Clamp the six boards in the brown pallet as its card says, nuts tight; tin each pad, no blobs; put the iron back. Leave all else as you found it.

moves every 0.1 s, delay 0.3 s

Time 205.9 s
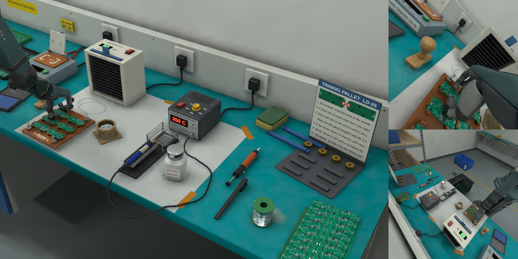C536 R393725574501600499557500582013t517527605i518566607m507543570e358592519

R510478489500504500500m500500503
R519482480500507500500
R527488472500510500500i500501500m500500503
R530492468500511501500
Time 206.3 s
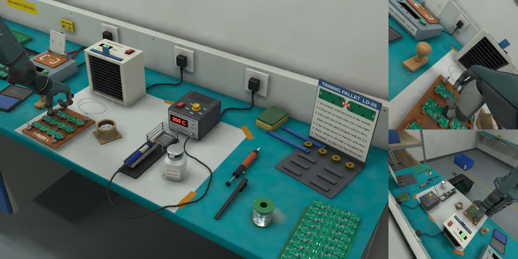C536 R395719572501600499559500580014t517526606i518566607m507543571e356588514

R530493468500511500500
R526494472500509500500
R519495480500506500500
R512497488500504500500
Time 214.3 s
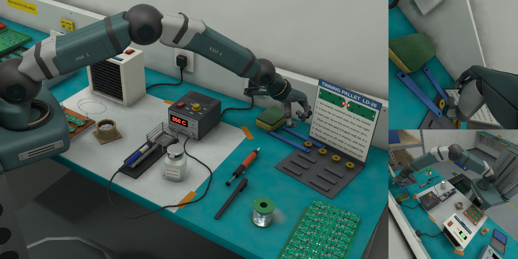C536 R583714544529590467574501567013t517527606i518566607m507543575e472625524

R509513505
R505508503
hold
hold
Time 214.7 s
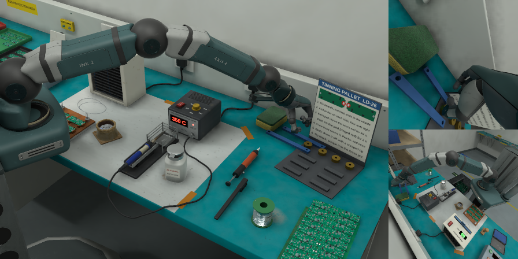C536 R587721546529590467574501567013t517527606i518566607m507543575e474634525

hold
hold
hold
R501500500
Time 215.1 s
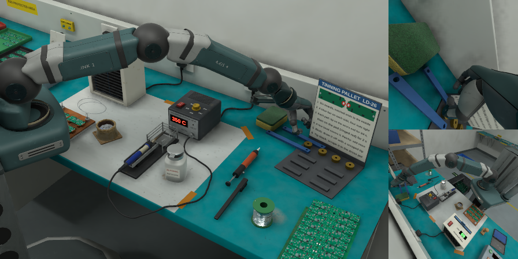C536 R587721547529590468574500567013t517527606i518566607m507543575e474635525

hold
hold
R500499500
hold
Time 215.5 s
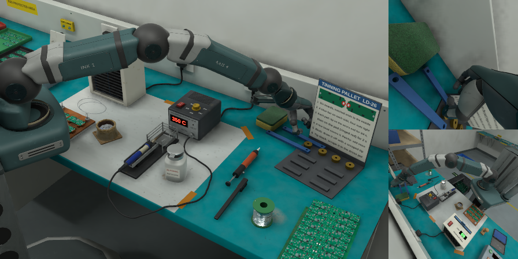C536 R587721547529590468574500567013t517527606i518566607m507543575e474636525

R500501500
R500507500
R500513500
R500514500
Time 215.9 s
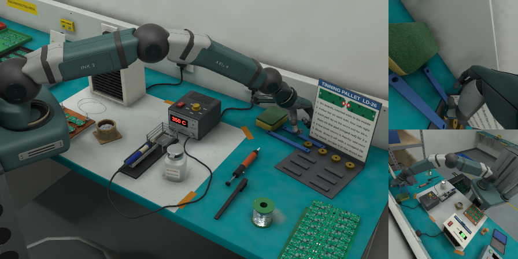C536 R587721547529590468574500567013t517527606i518566607m507543575e474636525

R500512499
R499511499
R499510500
R500506501
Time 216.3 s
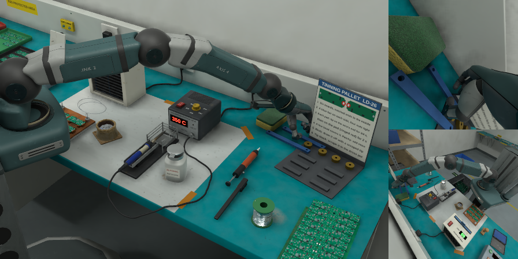C536 R588727547529590467574500567013t517527606i518566607m507543575e475640525

hold
Rt501500501
Rt501504501i500495501
Ri500495500
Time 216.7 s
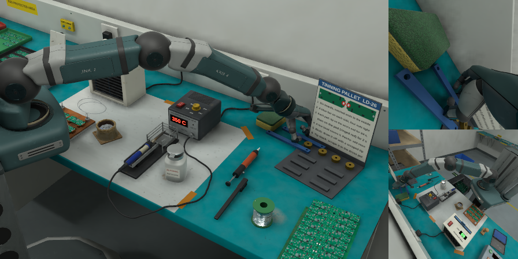C536 R587728547529590467574500567013t516527606i518566607m507543575e475641525

Rt501505500i500495500
Ri501495500
Ri500495500
Rt501499500i501495500
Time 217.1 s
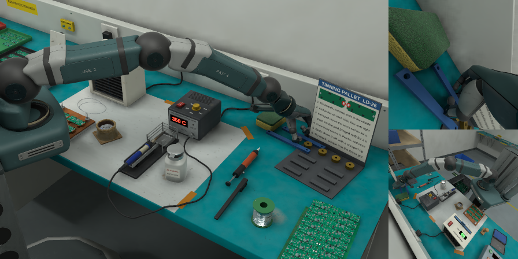C536 R587728546529590467574501567008t516530607i518562608m507543575e475641525

Ri500499499
Rt501502498i501497498m500500498
Rt501506497i501496497m500500497
Rt501507497i501495497
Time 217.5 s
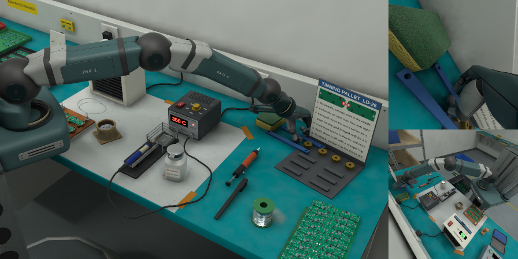C536 R587729546529590467574500567005t517531606i518558608m507543575e475642525

Rt500506498i501493497m500500497
Rt500504499i501495498m500500497
Rt499502499i500496499m500500497
Rm500500497
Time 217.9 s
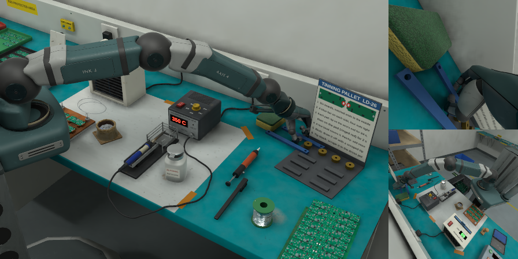C536 R587729547529590467574500567003t518533606i519558608m507543572e475642525

Rm500500497
Ri501496498m500500497
hold
hold
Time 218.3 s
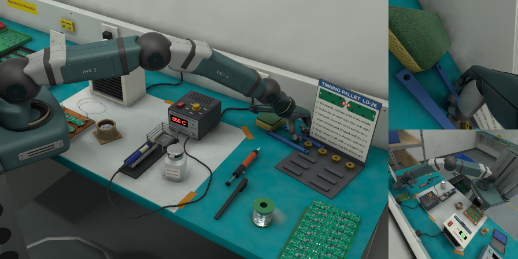C536 R587729547529590468574500567003t517533606i518558608m507544568e475642525

hold
hold
hold
hold
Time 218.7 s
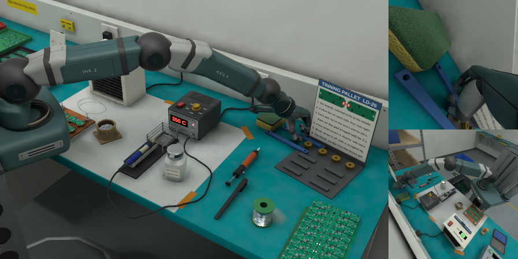C536 R587729547529590468574500567003t517533606i519558608m507544566e475642525

hold
hold
hold
hold
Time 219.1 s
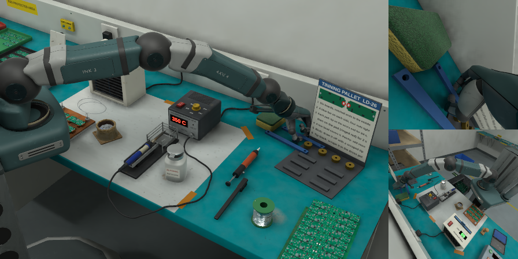C536 R587729547529590468574500567003t517533606i519558608m507544566e475642525

hold
hold
hold
hold
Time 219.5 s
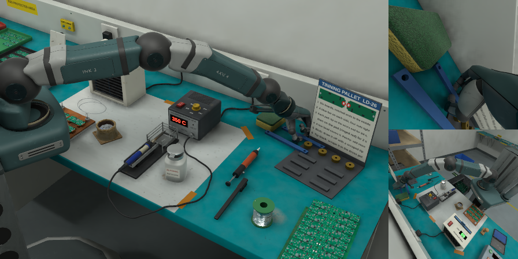C536 R587729547529590468574500567003t517533606i519558608m507544566e475642525

hold
hold
hold
hold
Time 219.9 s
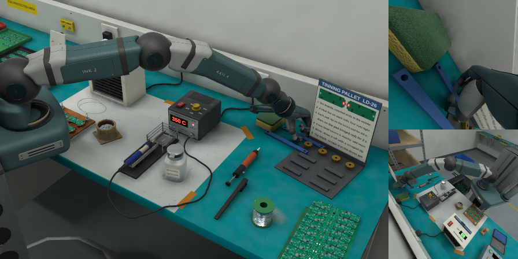C536 R587729547529590468574500567003t517533606i519558608m507544566e475642525

hold
hold
hold
hold
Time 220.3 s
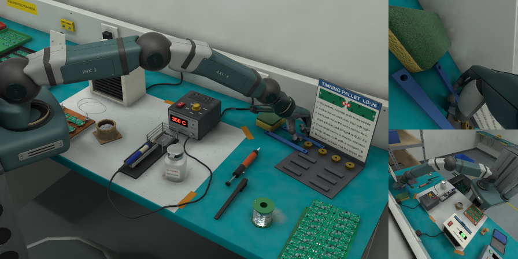C536 R587729547529590468574500567003t517533606i519558608m507544566e475642525

R500490499
R499480499
R498474499
R496474499
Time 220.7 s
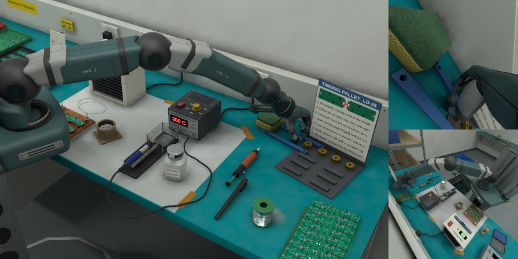C536 R587728547529590467574500567003t517533606i519558608m507544566e475640525

R488475501
R477476503500499500500
R466475506500499501500
R458475508501498501500i501495498m500501499
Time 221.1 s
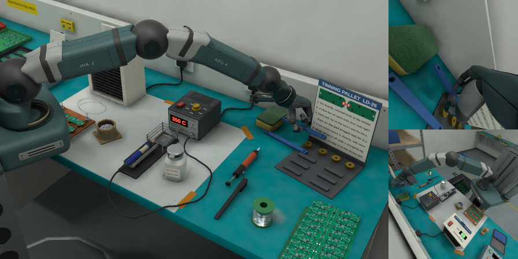C536 R585717546529590468574500567003t517533606i519558608m507544566e473629525

R454475508501498501500i501495497
R454475509501498501500t500503498i501494497m500501498
R454475509500498501500t500504498i501493496
R454475509500497502500
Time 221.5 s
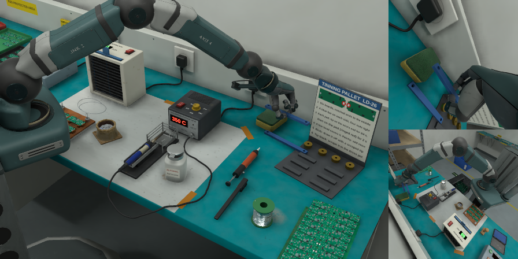C536 R568706549530590469572499569003t517533606i519558608m507544565e463607525

R454475510500497502500t500505497i501492495m500500499
R454476511501497501500
R453477513501496501500
R454478514500495502500i502492496
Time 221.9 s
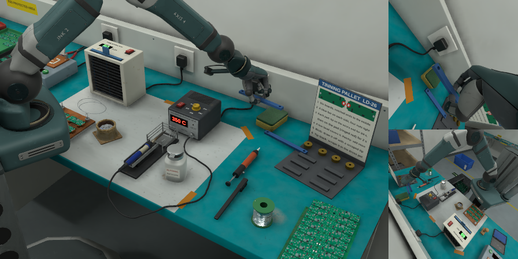C536 R548695553531591471569500572003t517533606i518558608m507545564e449591525

R454480517500495502500
R454481519501494502500
R454482520500494501500
R454483522500493501500
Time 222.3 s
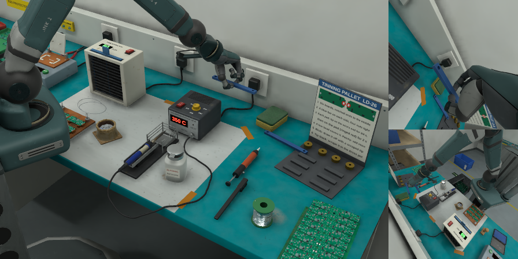C536 R527686559532591474564500577003t517534606i519558608m507545563e433579524

R454485525500492502500
R455486526500491502500
R455487528501491501500
R455488530501490501500
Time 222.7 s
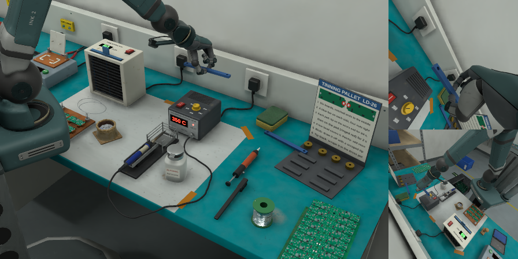C536 R507678568533592478555500583003t517534606i519558608m507545563e417572521

R455490531500489501500
R456491532500489502500
R456491533501489502500
R455491533501488501500
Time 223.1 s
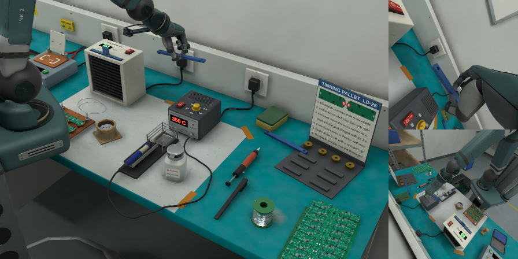C536 R488673580536592484542500591003t517534606i519558608m507545563e406569518

R455492533500487501500
R454493533500487501500
R454494533500487502500
R454494533501488502500
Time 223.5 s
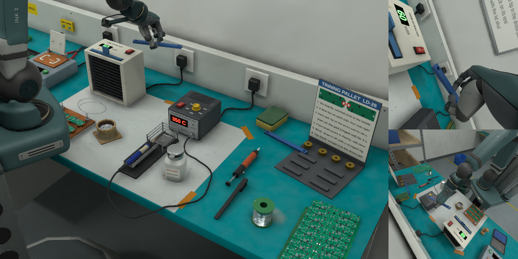C536 R470670593537592490525500597003t517534606i519558608m507545563e399568515

R454496533501488501500
R453497534500487501500
R453498534500487501500
R453499534500488501500
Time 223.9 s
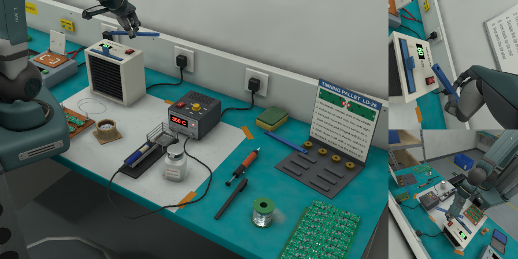C536 R451667606537593498507500600003t517534606i519558608m507545563e397568515

R453500533500488502500
R453500533500488501500
R453502533501488501500
R452503533501489501500
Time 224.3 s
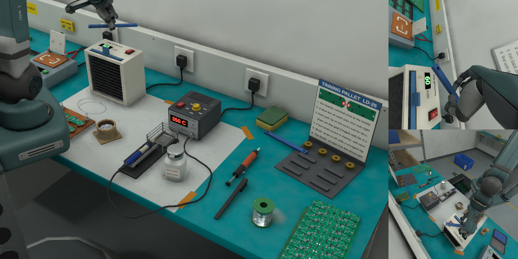C536 R432667619536593504488501599003t517534606i519558608m507545563e397568519

R453503533500490502500
R452503533500490501500
R453504532500490501500
R453504532500491501500
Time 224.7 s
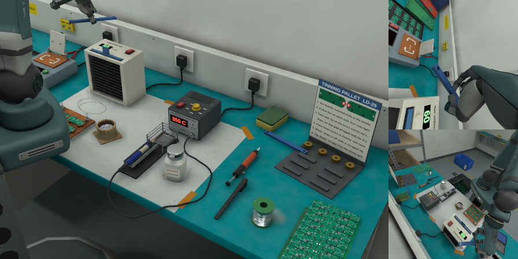C536 R413668633534594509472501596003t517534606i519558608m507545563e396570528

R452504532500491501500
R452503532501491501500
R453503532501492501500
R454504531500493501500
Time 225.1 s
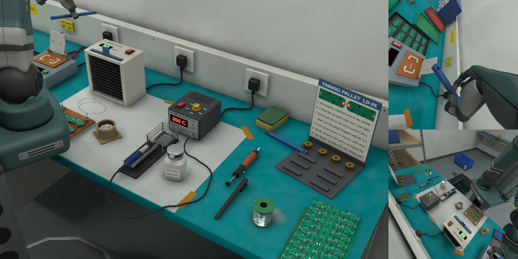C536 R394670646531594513459501591003t517534606i519558608m507545563e393573539

R455504531500493501500
R457504529500494501500
R465503523501495501500
R475502515501496500500
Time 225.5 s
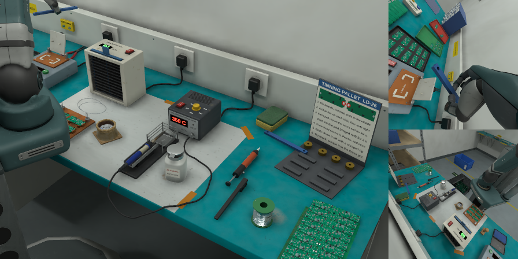C536 R375672659529594516449501586003t517534606i519558608m507545563e387579550

R487500508
Rt500502499i500494496
Rt500500499i500496497
R499500499m500500501
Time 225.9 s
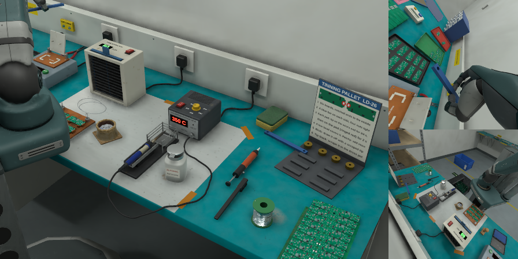C536 R365672667527594518444500583003t517534606i519558608m507545563e384584557

Rt500501499
Rm500500502
B499500499
B497500495
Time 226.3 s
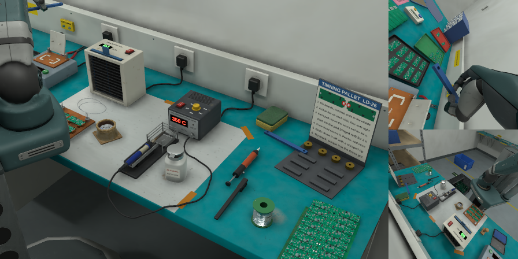C536 R364673667527595518444500583004t517533606i519558608m507545564e384584557

B492500489
B486500482
B480500476
B476501469
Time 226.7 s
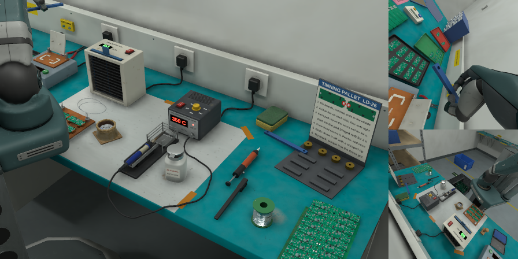C536 R365673666527595518445500584003t517533606i519558608m507545565e383584556

R501500500 B471501462
B466501457
B461502452
B457502445
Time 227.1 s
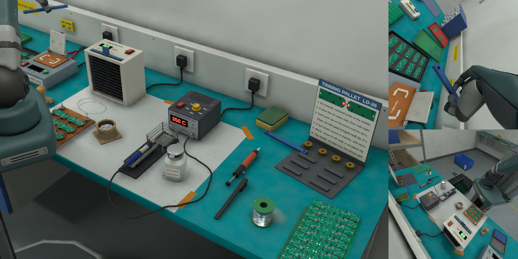C536 R372673662529595515453500588003t517533606i519558608m507545565e379584550

R501499499 B454503441
B450503437
B446503434
B444504431
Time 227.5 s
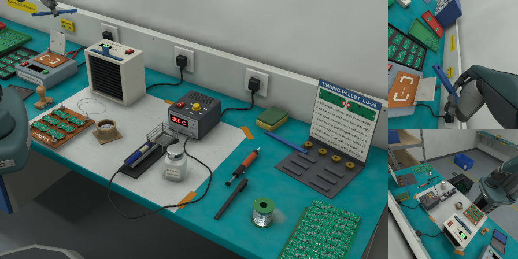C536 R382673652531594510468500595003t517533606i519558608m507545565e371584541

R500500500 B441504426
B438505423
B437505422
B435505420
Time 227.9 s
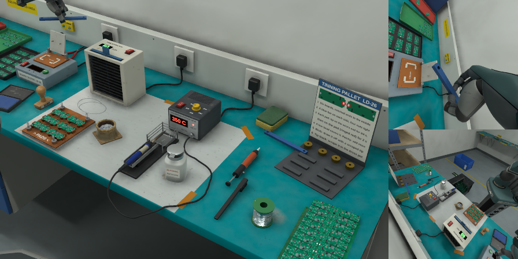C536 R393673638532595503490500599003t517533606i519558608m507545565e358583532

R501500500 B434505420
B434505418
B433506417
B434506417
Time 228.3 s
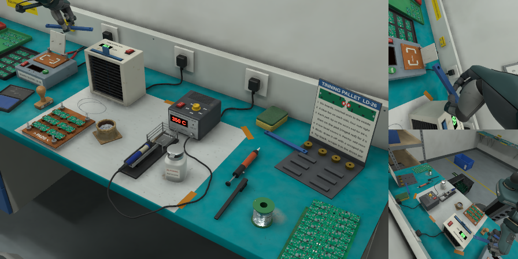C536 R400673619532594495514500599003t517533606i519558608m507545565e341584524

B435506419
B435505421
B436505423
B439505424
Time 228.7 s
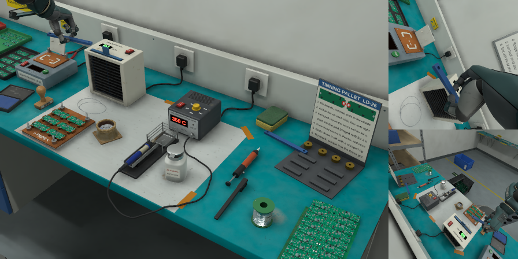C536 R404672597530594487539500592003t517533606i519558608m507545565e322584521

B441505427
B444505432
B447504435
R500500500 B450504440
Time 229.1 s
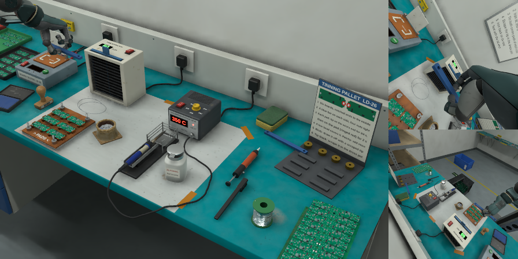C536 R401673577526594480560500580003t517533606i519558608m507545565e303584523

B454504444
B458503449
B462503457
R500500500 B467502463
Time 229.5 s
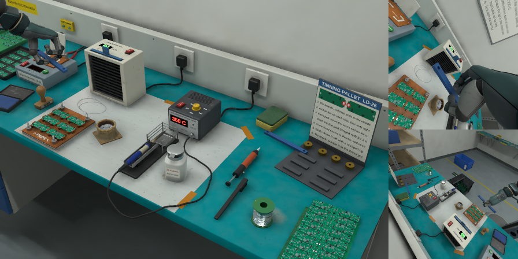C536 R396673561522594475575500566003t517533606i519558608m507545565e289584527

R500500500 B472502469
B477502476
B481501482
R500500501 B486501489
